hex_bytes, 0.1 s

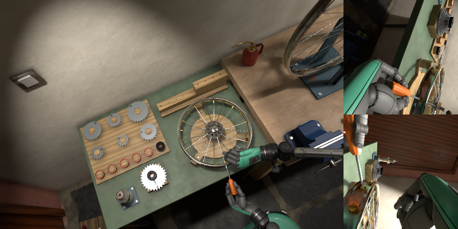R 102 1034 265, -76 42 50, -64 -31 -71, 0, tips 21 44 80, 18 48 124, 6 44 75, -10 40 66, -23 39 60. L 128 1126 151, -26 -17 95, 65 -76 4, 11, tips 14 -32 124, 23 -59 125, 6 -57 125, -10 -43 56, -22 -42 50. Base. Camera 1181, -10 91 39, 99 11 0

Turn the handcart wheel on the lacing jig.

800800800800800800FFF8008008008008008008008008008008008008008008008027F880C7FA80B7E7FFF800800800800800800800800800800800800800800800800800800
